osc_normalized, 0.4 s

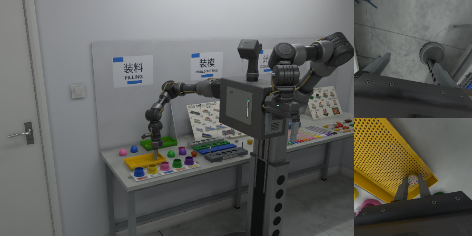R 403 -491 823, 0 0 -100, -50 -87 0, 25. L 357 522 1286, 0 0 -100, 0 -100 0, 110. Base. Camera 1178 1307 1660, -44 -85 -28, -89 46 0

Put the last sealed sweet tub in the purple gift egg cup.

[-0.004, 0.028, 0.238, -0.013, 0.002, 0.042, 0.58, 0.000, 0.000, 0.000, 0.000, 0.000, 0.000, -1.00, 0.000, 0.000, 0.000]
